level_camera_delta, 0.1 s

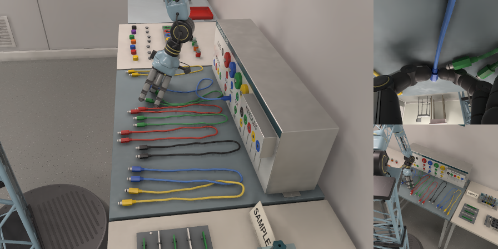R -118 709 1139, -42 91 -2, -7 -5 -100, 10, tips 0 -19 157, 30 123 158, 0 14 160, -30 123 158. Camera 1566, 2 62 79, 100 -3 0

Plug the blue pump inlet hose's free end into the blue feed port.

R500494500502499500490t500523485i500490508m500465473r500492506
